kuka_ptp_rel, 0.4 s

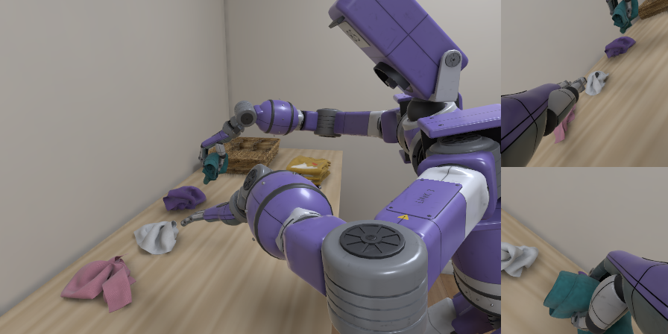R joints 108 44 -70 76 60 -62 29, 693 -252 983, 9 1 -100, 99 7 9, 21, tips 15 25 124, 21 61 125, 4 61 125, -12 57 122. L joints 106 66 -83 128 49 -53 48, 501 158 943, 16 -7 -98, -89 42 -17, 30, tips 55 -104 74, 27 -143 97, 4 -153 102, -17 -145 97. Torso joints 396. Base. Camera 255 764 1333, 27 -91 -30, -96 -27 -3

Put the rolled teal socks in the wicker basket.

R: PTP_REL {A1 0.04, A2 -0.08, A3 -0.03, A4 0.06, A5 -0.10, A6 -0.09, A7 0.12}
R: GRIP(18.8)
L: PTP_REL {A1 -0.03, A2 0.16, A3 -0.01, A4 -0.03, A5 0.08, A6 0.19, A7 -0.12}
L: GRIP(29.7)
SET_base({forward 0.0, left -17.8, turn_left 0.00})
